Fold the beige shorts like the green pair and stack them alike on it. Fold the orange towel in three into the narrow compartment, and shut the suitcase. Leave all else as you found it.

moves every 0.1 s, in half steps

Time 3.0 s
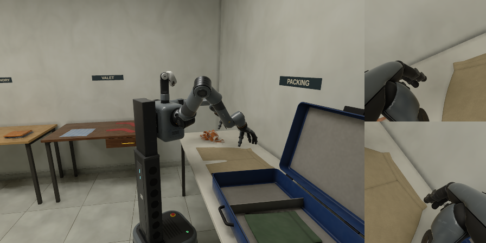C514 R605622581500600500586500552096t517487622i529606624m506607625r482607621e525523525 L590622684500600500415500447096t517513622i529394623m506393625r482393621e493576722

Lm500501500r500501500
R507500513t500502501i500499501m500499500r500498500 L493502504500502500500t500498501i500501501r500502500
R516502531500502500500t500508502i500495501m500497500r500496500e529534476 L482504509500504500500t500492502i500505501m500503500r500504500
R527506551t500501500i500499500m500499500e551562464 L470510514500506500500t500499500i500501500m500501500
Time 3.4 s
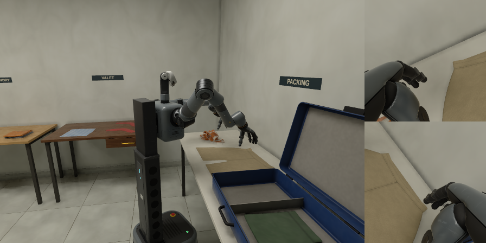C514 R607623586500600501586500551096t517492623i529603624m506605625r482604621e528526523 L587622685500600500414500449096t517509623i529397624m506395625r482396621e492577724

R533506566500502500500t500513503i499492502m500493500r500495500 L463512516500508500500t500490503i500505502m500505501r500505500
R536508567t500501500i500498500m500497500r500498500 L461514516500510500500t500498501i500503501m500503500r500502500
R532508562500504498500t500503501i500497501m500500501r500498500 L465514515500508500500t500497501i500505501m500501500r500502500
R531508558500506498500t500498499m500499500e566674469 L467516515500508502500t500504499i500499500
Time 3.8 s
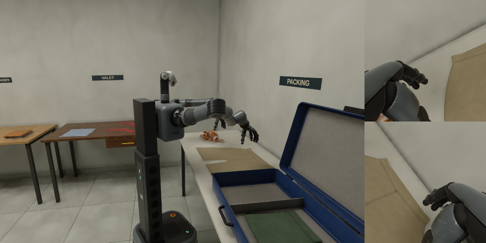C514 R614624599500600500587500549089t517495624i528600625m506603625r483601621e542549514 L580626689501600500411501455089t517505624i528401625m506398625r483399621e483577729

R535512563t499500500m500499500r500497500 L462518514500508502500t500499499i500501499m500504499r500503500
R534518578500502500500t500508502i500495501m500496500r500495500 L458520515498510500500t500493502i500503501m500503500r500505500
R534524586500504500500t500502500i500498500m500498500r500497500 L457524519498510500500t500501500i500499500m500501500r500501500
R533522591500504498500t500502499i500498499m500496499r500496500 L455526520500510500500t500497499i500503499m500504500r500504500
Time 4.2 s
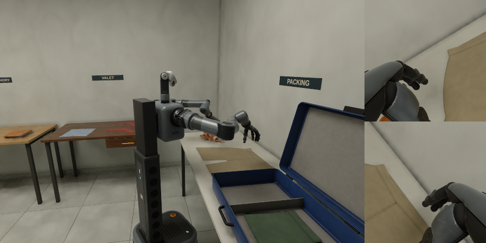C514 R622628615499600500589501546082t517499625i528596626m506600625r483597621e557582521 L571630692501600500408500461087t517503625i528401626m506400625r483402621e474578733

R532524587500504498500i500499499m500496500r500496500 L457528517500510500500t500499499i500502499m500505500r500504500
R531526583500506498500t500500499i500498499m500495500r500496500 L458528513500510502500i500503499m500505500r500505500
R530528579501506498500t500504500i500496500m500495500r500496500 L459528510500510502500t500497499i500503499m500505500r500504500
R531528581501504498500t500505500i500495500m500495500r500496500 L461530510500510500500t500496500i500505500m500505500r500504500
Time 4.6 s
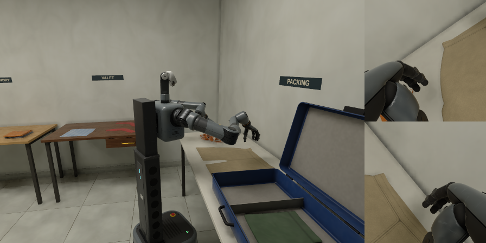C514 R629634633500600500590500543076t517501624i528593625m506594625r483592621e566595539 L562636695500600500405500468077t517500624i528406624m506406624r483408621e464579736

R528530579501504498500t500505500i499495500m500495500r500496500 L463530509498510500500t500495500i499505500m500505500r500504500
R527530580501506498500t500505500m500498500r500496500 L463532507498510500500t500493500i500505500m500502500r500505500
R526532578500506500500t501515500i499491500m500495500r500496500 L465532507500508500500t500483500i499510501m500504500
R526534576500506500500t500502500i500497500m500497500e513510583 L467534506500508500500t500498500i500503500r500503500
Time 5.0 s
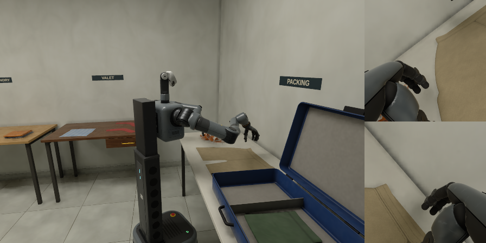C514 R635641650499600499592501539060t517511624i527586625m506589625r484587621e571600557 L555643697500600500403500475059t517488624i527415625m506411624r484413621e455579737

R523540575501506498500t500502500i500496500m500495500r500496500e506510581 L468536506500508500500t500499500i500504500m500505500r500503500
R524544577501506498500t500503500i500497500m500498500r500495500e499510585 L468540504500508500500t500498500m500501500r500505500
R521548575501506498500t501515499i499491500m500496500 L468542504500508500500t500485499i499507500m500503500
R521552575501506498500t500501500i500497500 L469544502498508500500t500499500i500503500m500503500
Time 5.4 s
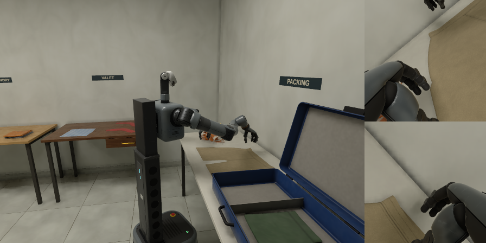C514 R640650666500600499594501535048t517518624i527580625m506585625r484582621e571602577 L548652698500600500402500481049t517482624i527419625m506414624r484418621e449580738

R518552570502506500500t500499500i500498500m500495500r500498500 L472544503500508500500t500501500i500503500m500505500r500503500
R517550566502506500500t499495500m500496500r500498500 L476542502500508500500m500505500
R514544556501506498500 L480536501500506500500
R511538545 L484532500500504500500
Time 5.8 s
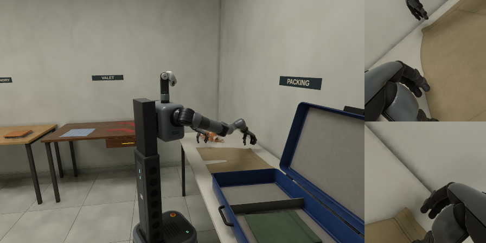C514 R643660680499600499595501531050t517514624i527580625m506581625r484580621e566602598 L543661699500600500401500486050t517486624i527420625m506420625r484420621e445582737

R509524527501504498500 L489520499
L496506499
hold
hold
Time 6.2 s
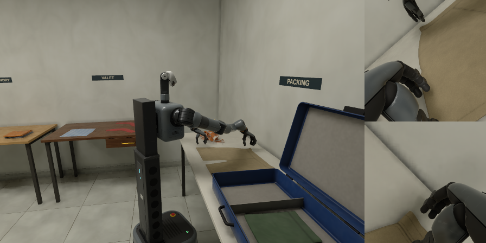C514 R644662682500600500595500530050t517514624i527580625m506580625r484580621e563601605 L542663699500600500401500486050t517486624i527420625m506420625r484420621e444582737

hold
hold
R499518502 L501518504
R497536503 L503536505
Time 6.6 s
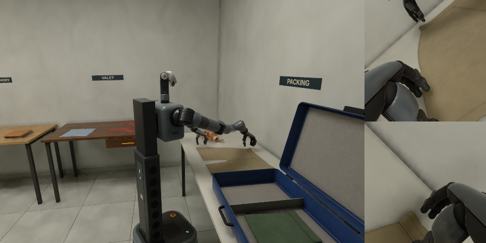C514 R644665682500600500595500530050t517514624i527580625m506580625r484580621e562601606 L542665699500600500401500486050t517486624i527420625m506420625r484420621e445583737

R495544503 L504544507
R495540503 L502540508
R497524503 L501524504500502500500
hold
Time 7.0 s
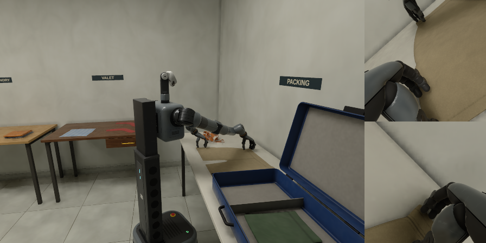C514 R643672683500600500595500530050t517514624i527580625m506580625r484580621e557602612 L543672701500600500401500487050t517486624i527420625m506420625r484420621e446587737

L500500498500500500500
hold
hold
R500502500 L500502500
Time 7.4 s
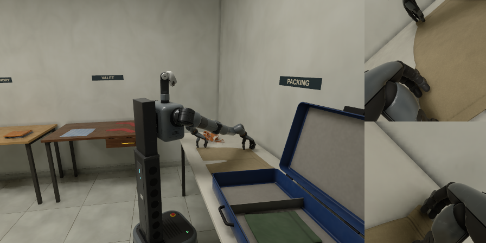C514 R643672683500600500595500530050t517514624i527580625m506580625r484580621e557602613 L543672700500600500401500487050t517486624i527420625m506420625r484420621e446587737

R500506500 L500504500
R500506500 L500506500
R498506500 L500508500
R500506498 L500508500
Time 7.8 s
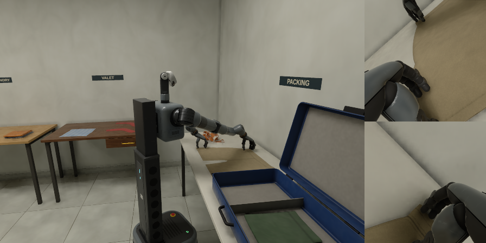C514 R643673683500600500595500530050t517514624i527580625m506580625r484580621e556602615 L543673700500600500401500487050t517486624i527420625m506420625r484420621e446588737

R500506500 L500506500
R500506500 L500506500
R500506500 L500506500
R500506500 L500506500
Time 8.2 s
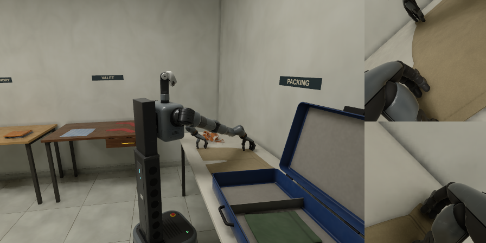C514 R642674683500600500595500530050t517514624i527580625m506580625r484580621e554602617 L543675700500600500401500487050t517487624i527420625m506420624r484420621e447589736

R502506500 L500506500
R500508500 L498506500
R500508500
Lt500499500
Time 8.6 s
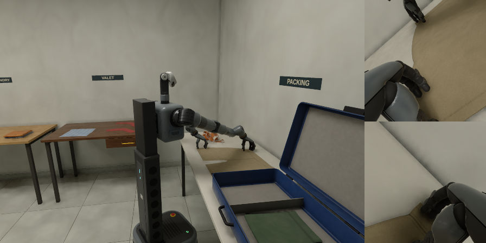C514 R643675683501600500595499530050t517514624i527580625m506580625r484580621e554602617 L543675700500600500401500487050t517487624i527420625m506420624r484420621e447589736

hold
hold
hold
Rt500502500i500498500m500497500r500497500 Lt500497500i500503500m500502500r500502500
Rt501508500i500496500m500498500r501494500 Lt500492499i500505500r501506500
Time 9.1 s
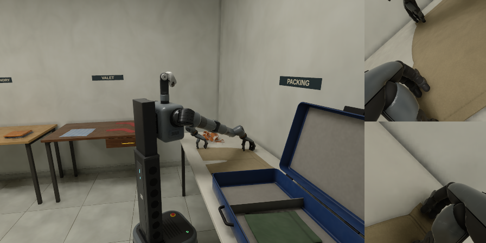C514 R643675683501600500595499530049t517514624i527579625m506580624r484580621e555602616 L543675700500600500401500487050t517486624i527420625m506420624r484420621e447590736

Rt501516498i499491499m500496499 Lt501482497i499510499m500505499
R500508498t502523496i499488498m500494499r500496500 L500508502t502476495i499513498m500507499r500505500
Rt502522495i499487498m500492499r500496500 Lt502480496i499513498m500508499r500504500
Rt501513497m500493500r501494500 Lt501490498m500507499r500505500
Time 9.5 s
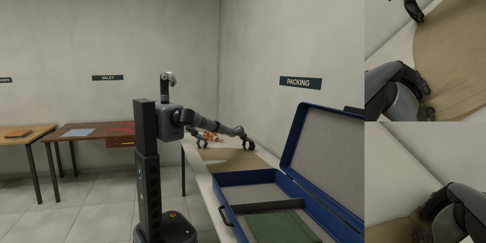C514 R643675683501600500595499530021t518534621i526569623m506573623r485574621e555602616 L543675700501600500401501487020t518465620i526430624m506427623r485427621e447590736

Rt500501500i500496500r501493500 L496506501t499500501m500504500r501506500
R498506500t499495502m500497501r501493500 Lt499505502i500503500m500503500r501507500
Rt499493503i500501501m500499501 L496506501t499507503i500501501m500501501
R498508500t499494502r500497500 L498508500t499506502r500504500
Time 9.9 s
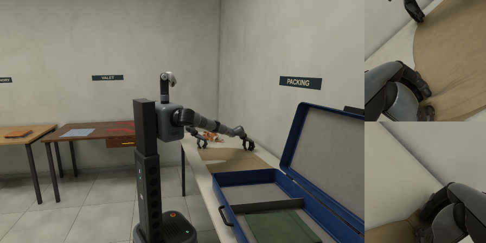C514 R643675683501600500595499530016t518534621i525565623m506568624r486566621e555602616 L543675700501600500401501487017t518466621i525433624m506432623r486434621e447590736

Rm500500501r500497500 Lt499505502
Rt499496501i500501501m500500501 Lm500501501r500502500
Ri500501501 Lt500503501
Rt499495501i500503501m500501500r500502500 Lt500504501i500498501m500499501r500499500
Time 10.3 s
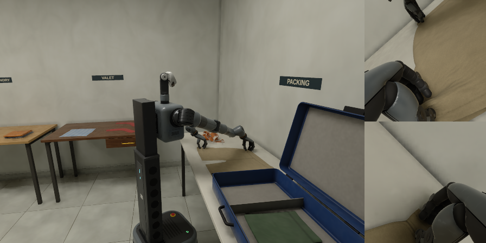C514 R643675683501600500595499530018t517532622i525565624m506567624r486563621e555602616 L543675700501600500401501487019t517469623i525434624m506432624r486437621e447590736

Rt499492502i501506501m500504501r499506500 L496508501t500507501i500496501m500497501r499494500
Rt500490502i501508501m500505501r499509500 Lt500509501i501494501m500495501r499491500
Rt500490501m500505501 Lt499509500m500496500
Rt500490501i501507501m500505501 Lt499508500i500495500m500496500
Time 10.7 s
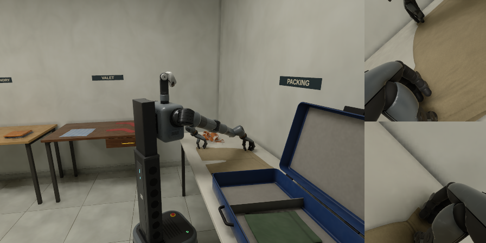C514 R643675683501600500595499530025t517527623i525568624m506570624r485571621e555602616 L543675700501600500401501487029t517476623i526430625m506429625r485429621e446590736

R500510500t499490501r500502500 L500508502i500496500m500497500
Rt499491501i501507501m500504501 Lt500504501i500495500m500497500
Rt499495501i500504501m500501501r500498500 Lt500499500i500499500m500501500r500502500
R500508500t500499500i500502500m500501500 Lt501493500i500503500r501506500
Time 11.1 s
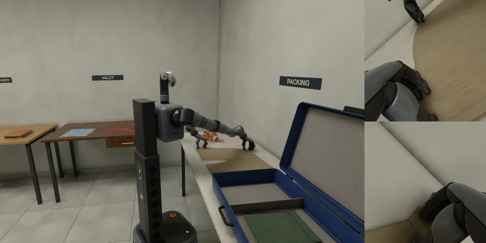C514 R643675683501600500595499530033t517521624i526570624m506572625r485572621e555601616 L543675700501600500401501487035t517479623i526428624m506427624r485428621e447590736

Rt500506499i500498500m500499500r501493500 Lt501484497i499509499m500504500
R500510500t501511498i500496499m500498499 Lt502476493i499513497m500506498
Rt501515497i499493499m500496499 Lt502475492i499515496m500508498r500503500
Rt502522493i499488497m500494498 Lt502485495m500507499r500503500
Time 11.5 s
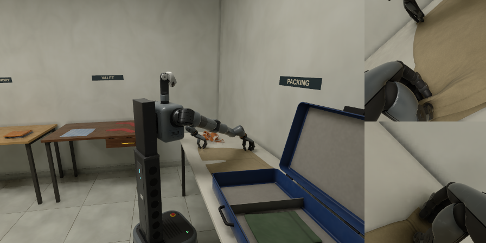C514 R643675683501600500595499530023t517529623i525567624m506570624r486566621e556601616 L543675700501600500401501487006t518458618i525438623m506434623r486434621e447590736

Rt502523492i499487497m500493498r500499500 Lt500496500i499507499r500504500
Rt501514495i499491498m500494499r500498500 L498506500t500502502i500504500m500503500r500504500
Rt500503500i500498500m500497500r500497500 L498508500t499505503i500503500r500504500
R500506498t499497502i500499500m500499501r500496500 Lt499506503i500502500m500501501r500504500
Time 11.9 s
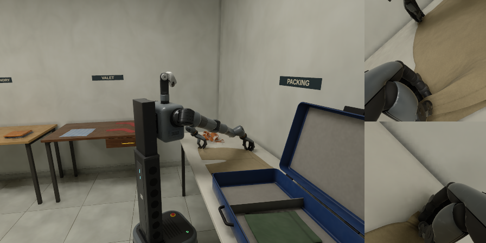C514 R643675683501600500595499530001t518544618i525559622m506563622r486564621e556601616 L543675700501600500401501487002t518457619i525439623m506437623r486439621e447590736

R500508498t499495503i500501501r500496500 Lt499507503i500501500
Rt499494503m500500501r500496500 Lt499506502i500500501m500500501r500502500
Rt499494502i500502501 Lt499505502
Rt499494502i500503501r500500499 Lt499505502i500499501m500499501r500499500
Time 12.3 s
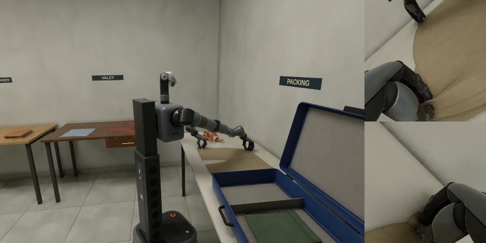C514 R643675683501600500595499530006t518539621i525559623m506563623r486560621e556601616 L543675700501600500401501487008t517463622i525440624m506438624r486441621e447590736

R500510500t499492502i500504501m500501501r500504500 L498508500t499506502i500497501m500498501r500496500
Rt499491502i500505501m500502501r499506500 Lt500507501i500495501r499494500
Rt499491502i500506501 Lt500507501m500498501
Rt499491502i500505501m500503501 Lt500507500i500495500m500498500r500497500
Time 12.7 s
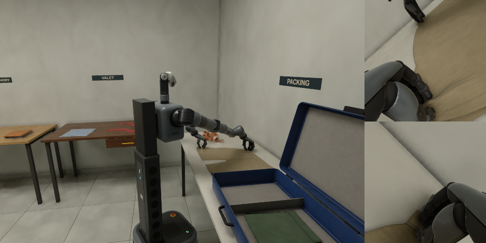C514 R643675683501600500595499530011t517534622i525562623m506563624r486564621e556601616 L543675700501600500401501487014t517468623i525438624m506436624r486436621e447590736

R500510500t500495502i500502501m500500501r500498500 L499508502t500502500i500499500m500499500r500502500
Rt500502500r500495500
Rt501510497i500496499m500498499 Lt500493499i500503500m500502500r501506500
R498508499t502516495i499492498m500496499r500496500 Lt501486496i499508498m500504499
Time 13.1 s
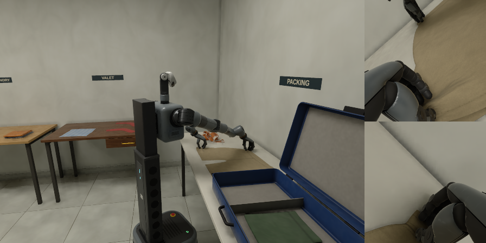C514 R643675683501600500595499530010t517536622i525562624m506563624r486561621e556601616 L543675700501600500401501487016t517469623i525437624m506436624r486438621e447590736

Rt501512496i499493498 Lt502478493i499512496m500507498
R500508500t500505498i500497499 Lt502485495i499509497m500505498
Rt500505498i500496499m500497499r500498500 Lt501489496i499508497r500501500
Rt501508497i500495498m500497499 L498508500t501488495i499510497m500504499r500501500
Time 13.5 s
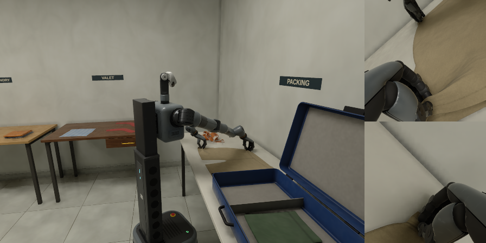C514 R643675683501600500595499530000t518543620i525558623m506560623r486559621e556601616 L543675700501600500401501487000t518457620i525441623m506440623r486442621e447590736

Rt501509497i500494498m500497499 Li499510497
Lt501490496i499509497r500501500
Rt501512495i499492497m500497499r500499500 Lt501487494i499511496m500505498r500502500
Rt502519491i499487495m500495498 Lt502482492i499514495m500507498
Rt503521490i499485495m500494498r500499500 Lt503479490i499516494m500508497
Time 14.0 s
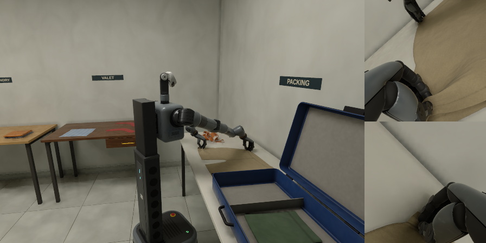C514 R643675683501600500595499530000t518546620i525558623m506557622r487557621e556601616 L543675700501600500401501487000t518457620i525441624m506441623r487444621e447590736

R500508498t503522488i499484494m500493498r500499500 Lt503476488i499518493m500508497
Rt504523487i499483493m500493497r500498500 Lt503475487i498519492m500509496r500501500
Ri499483493m500492497r500497500
Rt504522488 Lt504475487i498520492r500502500
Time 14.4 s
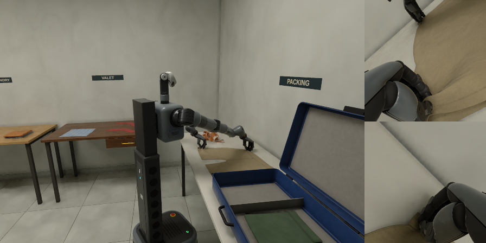C514 R642675683501600500595499530000t517547619i524555623m506557623r487555621e556601616 L543675700501600500401501487000t518456620i525441624m506442624r487445621e447590736

Rm500491497 Lm500509496
Rt504523487i499485493m500491496
Rr500499500 Lt504474486i498521491m500510496r500501500
Ri499484493m500490496
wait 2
R496510499499498502500r500499500e509508485 L498502500
R499498496t505523487e517512471 L500492498
